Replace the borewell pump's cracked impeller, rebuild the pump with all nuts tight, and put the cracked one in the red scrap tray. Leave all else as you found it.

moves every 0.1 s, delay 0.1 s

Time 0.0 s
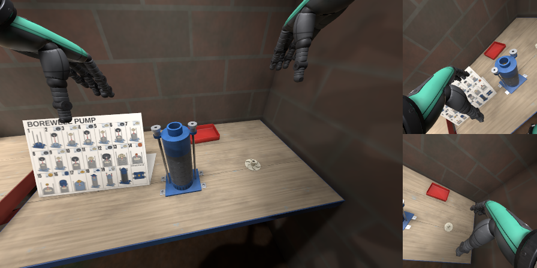C537 R546519335501600500506500600096t515488623i521606624m504606625r487607622l472604602e603514265 L440531317500600500495500400096t515512623i521394624m504394625r487393622l472396602e376526255 E503525

hold
R500496499 L500496499
R500487498501500500500e498496503 L500488498501500500500e503499507
R500477497e496489502 L500478498e504494510
R500471497e494482501 L499472498e506490511
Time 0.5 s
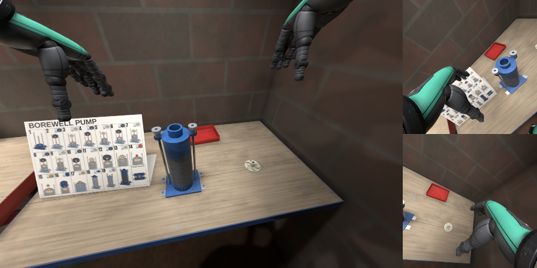C536 R546518336501600501506499600096t515488623i521606624m504606625r487607622l472604602e602516266 L441530318500600500494500400096t515512623i521394624m504394625r487393622l472396602e376529257 E503525

R500477498e495483500 L499476498e507491510
R500480501e495484500 L500479500e507491508
R500482503e496484499 L501482502e507489506
R500485502e497485499 L501484502e506491506
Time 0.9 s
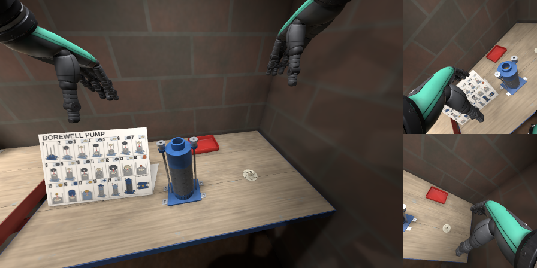C533 R546519341501600501506499600096t515488623i521606624m504606625r487607622l472604602e600519272 L441531323501600500494500400096t515512623i521394624m504394625r487393622l472396602e380535268 E503525

R500490502e499488498 L500490502e506496505
R500498501499500500500e500496500 Le505502506
L500501501
R500502501 L500502501499500501500
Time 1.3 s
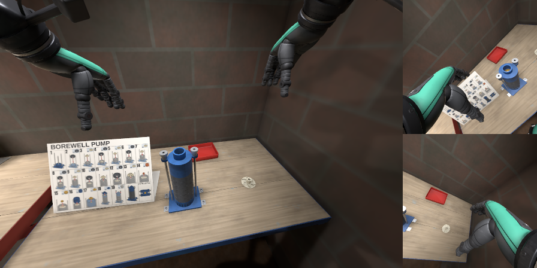C532 R547524344501600500506500600096t515488623i521606624m504606625r487607622l472604602e600522275 L441535327501600500495500400096t515512623i521394624m504394625r487393622l472396602e381540272 E503525

hold
L500498500500500500500
B501500503
B502499511
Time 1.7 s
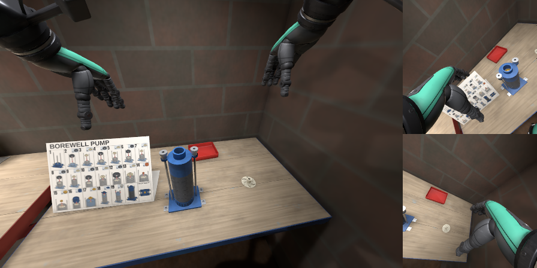C532 R547523344501600499506500600096t515488623i521606624m504606625r487607622l472604602e600522274 L441534327500600499494499400096t515512623i521394624m504394625r487393622l472396602e382540272 E503525

B505498524
B508498539
B511498551
B513497561
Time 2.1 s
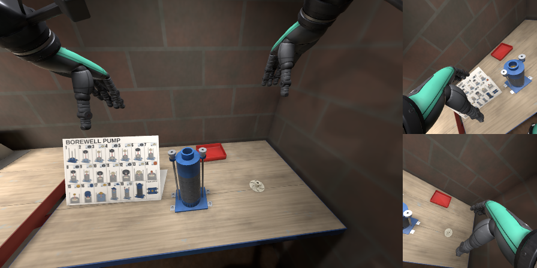C532 R547523344500600500506500600096t515488623i521606624m504606625r487607622l472604602e600522272 L441534327500600500495500400096t515512623i521394624m504394625r487393622l472396602e382540274 E503525

L499500500 B515496570
B516496576
B517496578
B517496577
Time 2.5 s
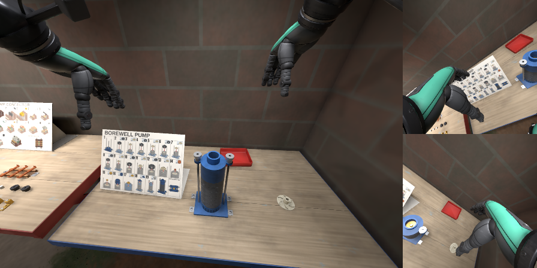C532 R546523344501600500506500600096t515488623i521606624m504606625r487607622l472604602e601522271 L441534327500600500495500400096t515512623i521394624m504394625r487393622l472396602e383540274 E503525

B516496574
B515497568
B513497560
B511498549
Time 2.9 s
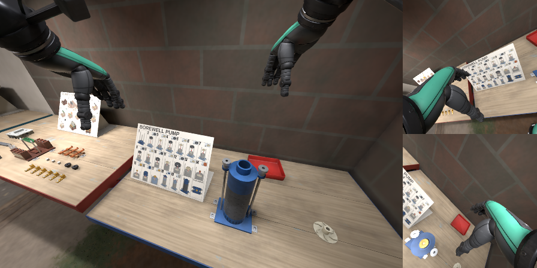C532 R547523344501600499506500600096t515488623i521606624m504606625r487607622l472604602e601522271 L441534327500600499494500400096t515512623i521394624m504394625r487393622l472396602e382540273 E503525

B508498537
B505499522
B501499509
hold
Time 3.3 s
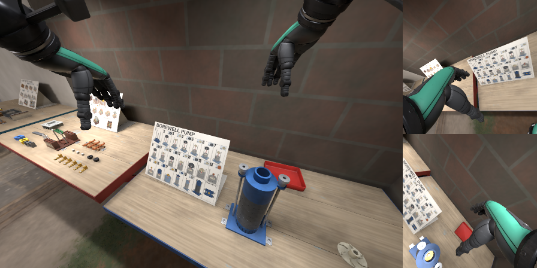C532 R547523344501600499506501600096t515488623i521606624m504606625r487607622l472604602e600522274 L441534327500600499494499400096t515512623i521394624m504394625r487393622l472396602e382540271 E503525

hold
hold
hold
hold
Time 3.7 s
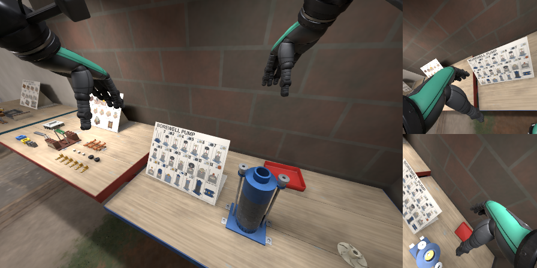C532 R547523344501600500506500600096t515488623i521606624m504606625r487607622l472604602e600522274 L441534327500600500495500400096t515512623i521394624m504394625r487393622l472396602e381540272 E503525

E488508
E462525
E433544
E416555
